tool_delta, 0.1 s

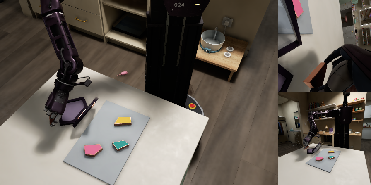R -305 771 529, -50 86 1, -1 1 -100, 38, tips 13 6 104, 13 75 105, 5 37 55, -8 35 49, -18 34 45. Base. Camera 855, 0 77 64, 100 0 0

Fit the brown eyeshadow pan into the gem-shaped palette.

R521469520498498498485t500508500i500494500m500500500r500500500l500500500 B500500500
